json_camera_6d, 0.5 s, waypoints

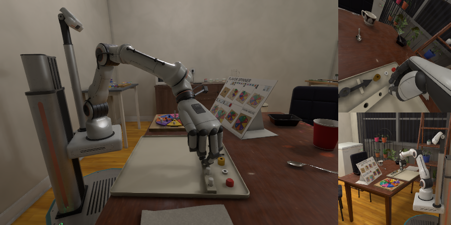R 119 147 533, 4 96 27, 45 22 -86, 6, tips 21 52 177, 34 80 178, 9 78 179, -14 57 93, -30 56 84. Base. Camera 336, -4 -96 -26
{"arm": {"position": [0.119, 0.147, 0.533], "rotation": [0.890, -0.158, 0.427, 0.454, 0.219, -0.864], "gripper": 0.006, "thumb": [0.021, 0.052, 0.177], "index": [0.034, 0.080, 0.178], "middle": [0.009, 0.078, 0.179], "ring": [-0.014, 0.057, 0.093], "little": [-0.030, 0.056, 0.084]}, "base": [0.000, 0.000, 0.000]}

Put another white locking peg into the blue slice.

{"arm": {"position": [0.119, 0.146, 0.533], "rotation": [0.890, -0.158, 0.427, 0.454, 0.219, -0.864], "gripper": 0.000, "thumb": [0.021, 0.059, 0.175], "index": [0.033, 0.077, 0.177], "middle": [0.009, 0.074, 0.177], "ring": [-0.014, 0.058, 0.089], "little": [-0.030, 0.056, 0.080]}, "base": [0.000, 0.000, 0.000]}
